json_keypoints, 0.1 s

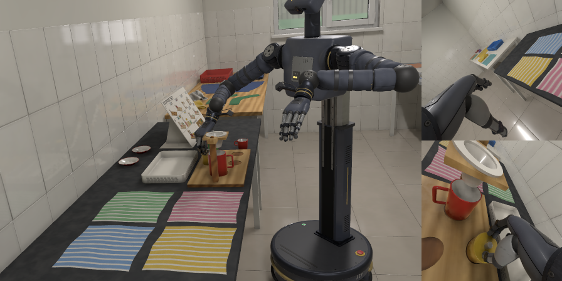R 523 -221 84, 0 0 -100, 97 24 0, 38, tips 15 18 124, 23 71 126, 6 71 125, -10 41 62, -22 40 57. L 551 358 283, 24 10 -97, -88 -39 -26, 96, tips 15 12 123, 21 -104 125, 4 -106 126, -13 -106 122, -28 -104 102. Base. Camera 1462 1301 706, -51 -80 -31, -83 56 -8
{"right": {"points": [523.6, -220.6, 203.7, 495.4, -227.3, 83.7, 551.5, -213.7, 83.7], "thumb": [14.9, 18.1, 124.2], "index": [23.3, 70.5, 125.8], "middle": [6.1, 71.2, 125.1], "ring": [-9.8, 40.6, 62.2], "little": [-21.6, 39.6, 56.5]}, "left": {"points": [522.9, 345.7, 399.2, 500.2, 334.9, 268.4, 602.6, 380.5, 298.2], "thumb": [14.7, 12.1, 123.0], "index": [20.7, -104.1, 124.7], "middle": [3.9, -106.3, 125.5], "ring": [-12.7, -106.4, 121.9], "little": [-28.0, -104.1, 102.4]}, "base": [0.0, 0.0, 0.000]}

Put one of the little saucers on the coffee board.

{"right": {"points": [523.6, -220.6, 203.7, 496.9, -227.0, 83.8, 550.1, -214.0, 83.7], "thumb": [15.3, 21.9, 124.4], "index": [23.3, 71.3, 125.5], "middle": [6.1, 70.9, 125.1], "ring": [-9.7, 40.3, 66.0], "little": [-21.5, 39.3, 59.5]}, "left": {"points": [522.8, 345.6, 399.3, 500.3, 334.9, 268.5, 602.2, 380.3, 298.2], "thumb": [14.6, 12.3, 123.3], "index": [20.7, -105.7, 124.5], "middle": [3.9, -106.5, 125.5], "ring": [-12.6, -105.8, 122.0], "little": [-28.4, -104.7, 101.6]}}
